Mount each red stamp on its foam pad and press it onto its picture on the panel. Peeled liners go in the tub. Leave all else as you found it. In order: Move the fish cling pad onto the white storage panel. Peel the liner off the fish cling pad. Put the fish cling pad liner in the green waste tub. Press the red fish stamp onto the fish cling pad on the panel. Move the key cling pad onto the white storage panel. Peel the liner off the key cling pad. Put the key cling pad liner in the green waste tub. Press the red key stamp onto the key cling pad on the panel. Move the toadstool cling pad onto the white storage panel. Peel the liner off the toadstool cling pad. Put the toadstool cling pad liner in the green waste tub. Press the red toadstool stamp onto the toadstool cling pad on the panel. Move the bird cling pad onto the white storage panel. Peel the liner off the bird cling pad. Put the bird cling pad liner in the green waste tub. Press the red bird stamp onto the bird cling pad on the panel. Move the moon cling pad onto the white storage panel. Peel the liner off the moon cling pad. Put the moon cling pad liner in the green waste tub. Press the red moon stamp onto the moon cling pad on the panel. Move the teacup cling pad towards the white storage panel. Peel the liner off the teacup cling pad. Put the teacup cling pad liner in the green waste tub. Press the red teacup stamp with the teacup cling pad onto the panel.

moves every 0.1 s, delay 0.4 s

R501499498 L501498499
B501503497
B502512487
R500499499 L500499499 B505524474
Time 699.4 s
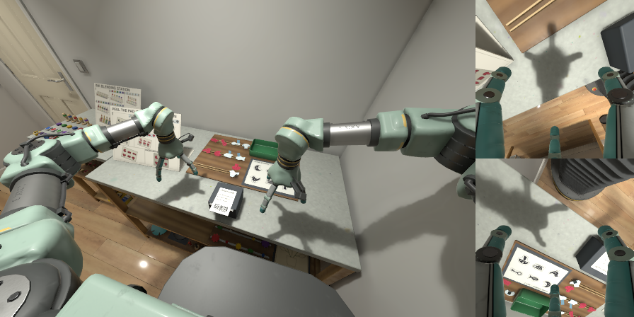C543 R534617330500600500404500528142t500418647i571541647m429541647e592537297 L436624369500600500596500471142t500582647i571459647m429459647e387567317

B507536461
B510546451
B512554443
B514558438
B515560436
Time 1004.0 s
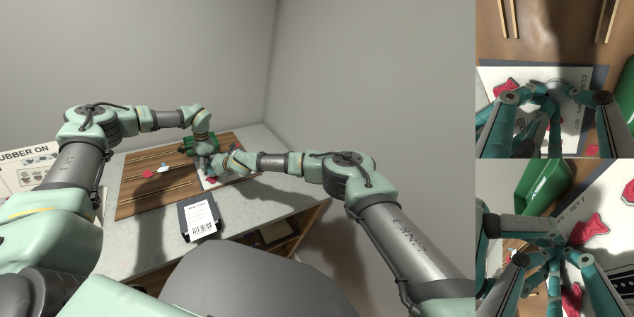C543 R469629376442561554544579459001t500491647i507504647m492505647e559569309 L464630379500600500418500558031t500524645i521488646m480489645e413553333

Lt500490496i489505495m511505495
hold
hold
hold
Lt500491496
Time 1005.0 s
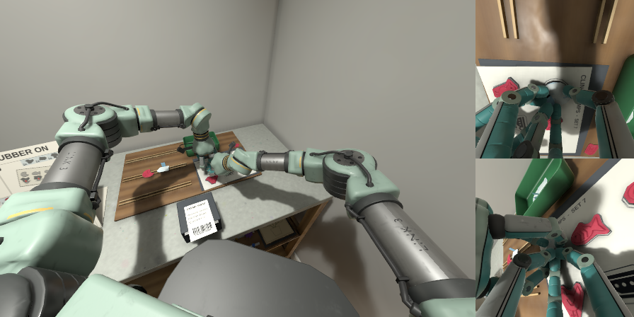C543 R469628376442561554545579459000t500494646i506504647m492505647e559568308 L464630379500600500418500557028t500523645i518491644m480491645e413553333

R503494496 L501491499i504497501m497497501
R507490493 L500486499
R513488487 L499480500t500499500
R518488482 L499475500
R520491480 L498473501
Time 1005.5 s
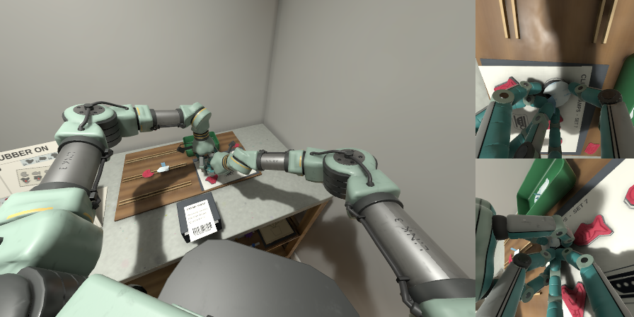C543 R469627376442560554544580459000t500494646i505504646m494504646e559567308 L464629379500600500418500558051t500534646i529484646m471484646e413553333

R518493482 L498476501
R512496487 L498484501
hold
hold
L500498499
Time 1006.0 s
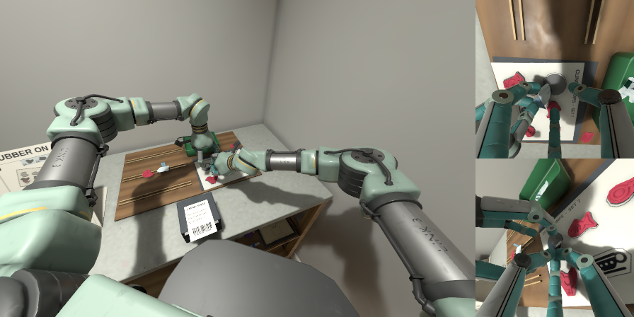C543 R474623371442560554544580459000t500494646i505504646m494504646e567566308 L464621380500600500418500558051t500533646i529483647m471483647e413549333

hold
R501498498
hold
hold
R502499498 B500500501
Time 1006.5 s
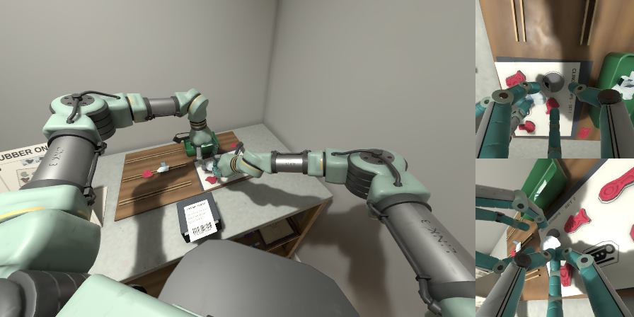C543 R476623369442560554544580459000t500494646i505504646m494504646e571566307 L463618380500600500418500558051t500533646i529483647m471483647e412547332

R505499499500501500500 B500500504
R508499499500502500500 B500500507
R512499500500503500500 B500499511
R515499500500503500500e509498498 B500499513
R518498500500504500500 B501499516
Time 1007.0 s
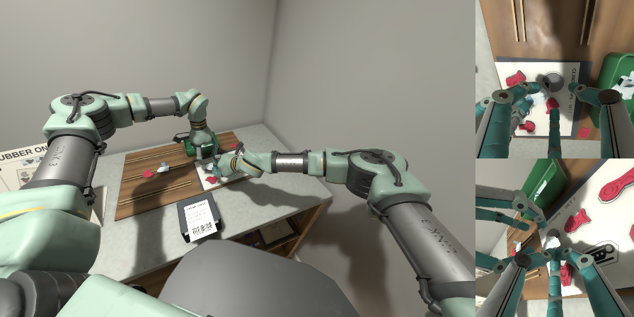C543 R477622369442560554544580459000t500494646i505504646m494504646e571566307 L463618380500600500418500558051t500533646i529483647m471483647e412547332

R521498500500504500500 B501500518
R523499500500505500500 B501499520
R526499500500505500500 B500499522
R527498499500505500500 B500499524
R529498499500506500500 B500499525
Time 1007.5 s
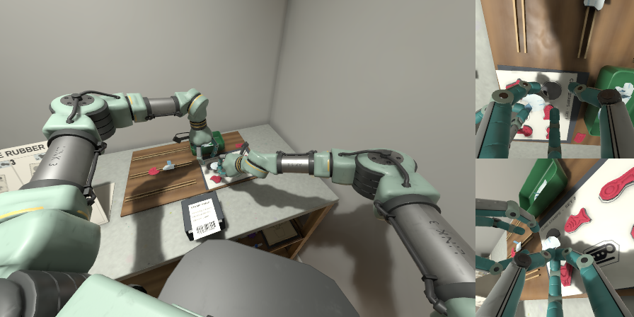C543 R482622370444560557543580457000t500494646i505504646m494504646e575566306 L463618380500600500418500558051t500533646i529483647m471483647e413547333

R528498499500506500500 B501499525
R529499499500506500500e518501493 B501499525
R530499498500506500500e519501492 B501499525
R529499497500506500500e519499492 B501499524
R528499496500506500500 B501499523
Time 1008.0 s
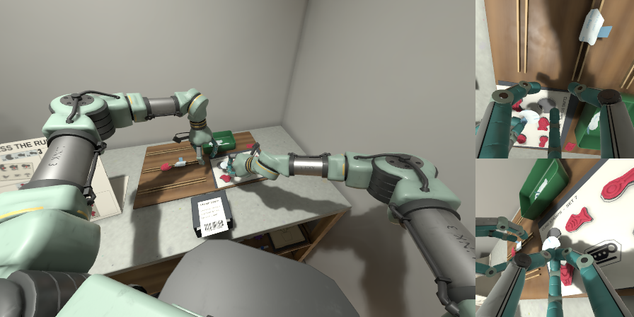C543 R493622370448561561539580454000t500494646i505504646m494504646e583567303 L463618380500600500418500558051t500533646i529483647m471483647e413547333

R526499497500505500500 B500499522
R524499497500505500500 B500499521
R522498497500504500500 B500499519
R519499496500504500500 B501499516
R516499497500503500500 B500500513
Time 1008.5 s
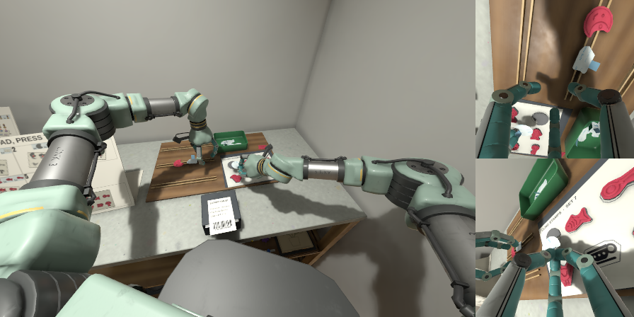C543 R504622370454561565535579450000t500494646i505504646m494504646e591567299 L463618380500600500418500558051t500533646i529483647m471483647e413547333

R513499497500503500500 B500500511
R510498498 B500500508
R505498497 B501499505
R504499498
hold
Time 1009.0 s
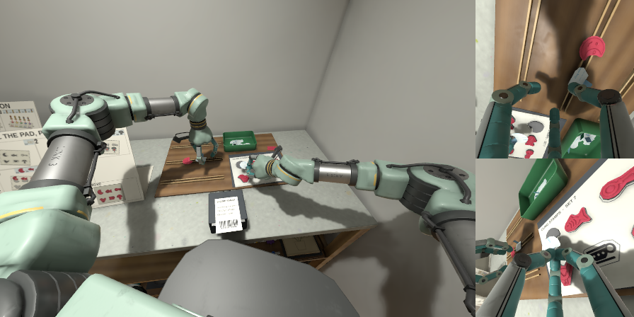C543 R513622369458561567532579448000t500494646i505504646m494504646e597568297 L463618380500600500418500558051t500533646i529483647m471483647e412547332

hold
hold
hold
R501490501 L492499502t500503500i502499500m498499500
R501482505 L482500506500499500500
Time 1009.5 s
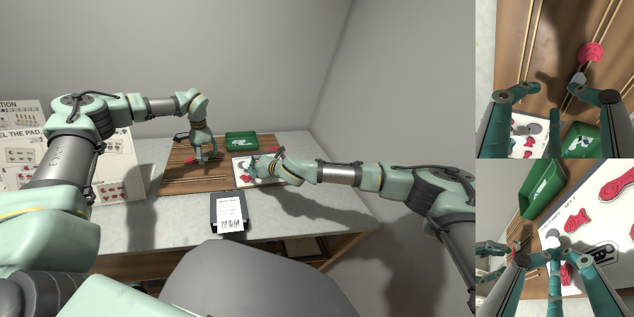C543 R515622369458561568532579448000t500494646i505504646m494504646e598568296 L463618380500600500418500558051t500533646i529483647m471483647e412547332

R503474516 L469502511500497500500
R503472528 L461503513500496500500
R504474544e479473513 L457504514500496500500
R505477556 L458504514501496500500
R507483563500501500500 L465503512501497500500
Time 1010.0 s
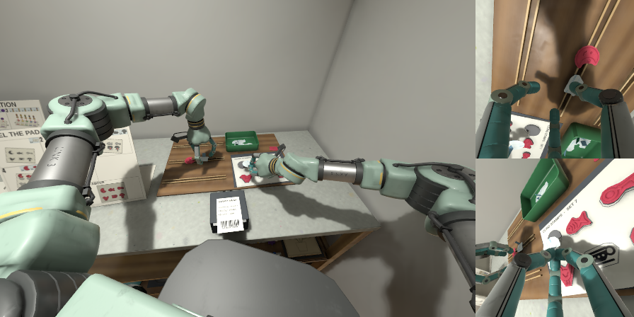C543 R515619370459561568532579448000t500494646i505504646m494504646e598566296 L459618382500600500418500557055t500535646i531482647m470482647e411547332

R508487565 L473502509
R508491560 L483500505
R507494555501501500500
R505497544
R504500533
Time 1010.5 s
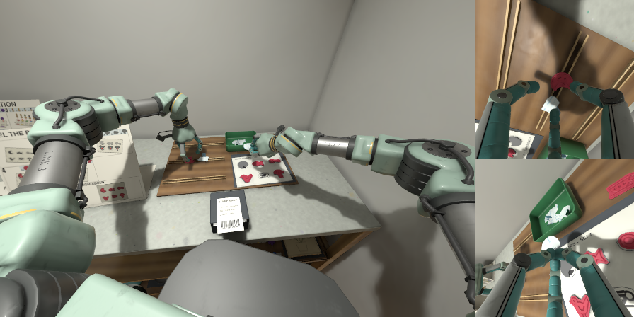C543 R517611391459561567532579447000t500494646i505504646m494504646e590556301 L443620388500600500415500553056t500536646i531482647m469482647e405549329

R502501519 L501499499500499500500
hold
hold
L501498498
R501499497
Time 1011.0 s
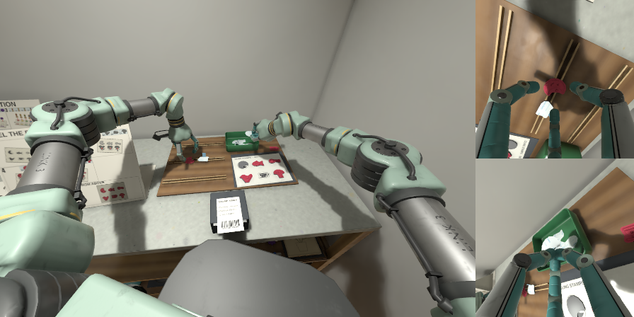C543 R519609411459561568532579447000t500494646i505504646m494504646e573560307 L440621389500600500415500553056t500536646i531482647m469482647e404549328

hold
hold
hold
hold
hold
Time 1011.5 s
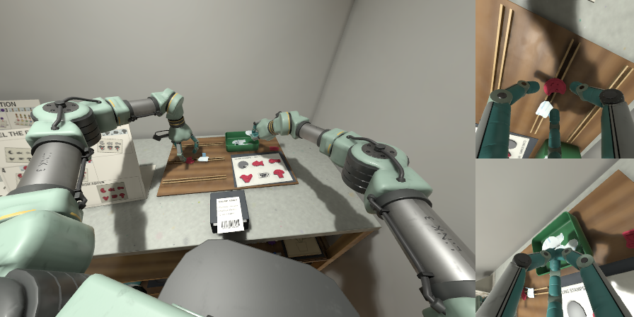C543 R519610413459561568531579448000t500494646i505504646m494504646e569563307 L440621389500600500414500552056t500536646i531482647m469482647e404549328

R500497495
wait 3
R500506498 L501504498t500498500i498502500m503502500
R499513500t500518489i478486482m521487483 L501511498500501501500t500495500i495503500m505503500
R497519503t500515491i481487485m518489486 L500517498
R496518504t500510494i486491490m513492491 L500519499t500495500i495503500m504503500
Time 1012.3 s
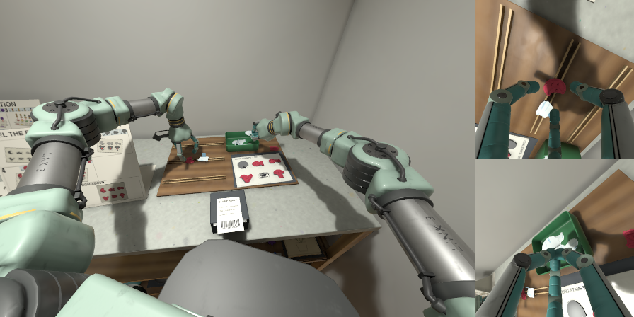C543 R519610413459561568532579448000t500494646i505504646m494504646e569562307 L440621389500600500414500552056t500536646i531482647m469482647e404549328

R497512503t500504498i495497497m505497497 L500516499t500499500i498501499m502502499
R499505500500501499500t500499500i501500500m499500500 L501512498t500496499i494504498m507504498
Rt500498500i501501500m498501500 L501506498t500499500i498501499m502501499
Rt500497500i502501500m498501500 Lt500496499i495503499m505503499
R501497495500500500500t500497499i503502499m497502499 Lt500500501i501499501m498499501
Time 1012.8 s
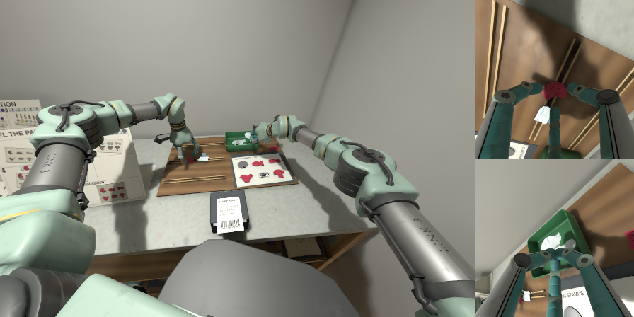C543 R518615414459561568531579447000t500493646i505504646m494504646e565567308 L440626389499600500415500553045t500531646i526485647m474485647e405552329

R500498496t500492500i507503500m495503500 Lt500498500i498501500m503501500
Rt500494500i507503500m494502500 Lt500499501i500500501m501500501
R500498496 Lt500496500i497502500m503502500
Ri503501500m497501501 Lt500496501i497502501m503502501
Lt500495500m504502500
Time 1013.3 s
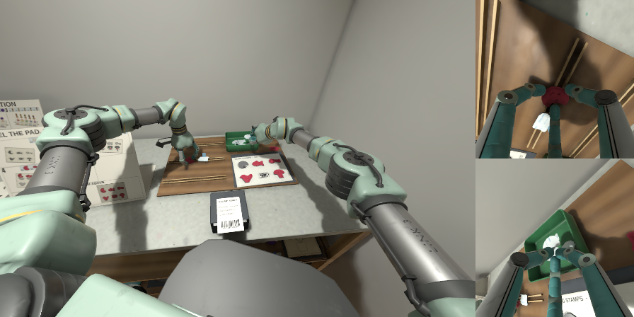C543 R518617415460562568532579447004t500489646i507506647m491506646e562568308 L440629389499600500415499553035t500527646i522488645m479488646e405554329

Lt500495500i496502500m504502500
Lt500494500i496502500m499500500
Lt500494500i495503500m499500500
Lt500495500i499500500
Lt500498499i498502499m503501499
